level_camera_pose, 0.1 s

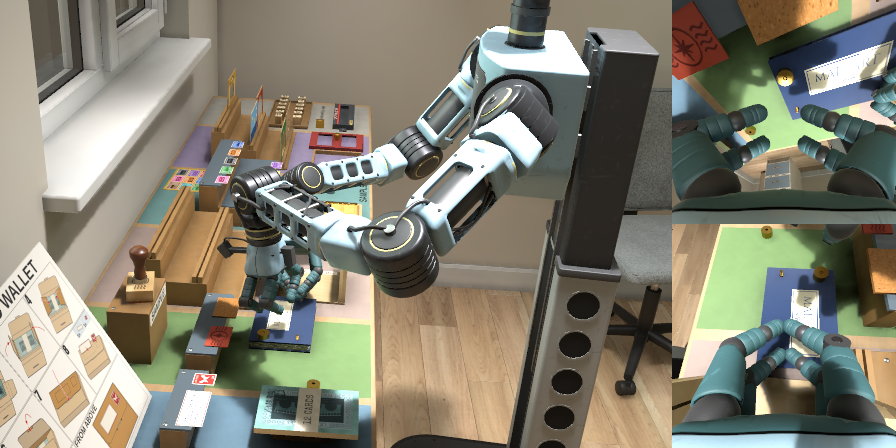R -30 748 1291, 2 71 -71, -100 0 -2, 0, tips 18 -6 130, 19 7 130, -19 8 130, -19 -5 131. L -62 718 1166, 17 98 -7, 38 0 92, 28, tips 19 22 109, 19 -22 109, -19 -22 108, -19 22 109. Base. Camera 795, 2 42 90, 100 -6 0
R492687573502571429400500498000t500500500i500500500m500500500r500500500 L485680542517598493538500592028t500500500i500500500m500500500r500500500 B500500500

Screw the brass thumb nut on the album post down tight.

Rt500501499i500497498m500497498r500503498 L485681543518598498508500600029t500501500i500499500m500499500
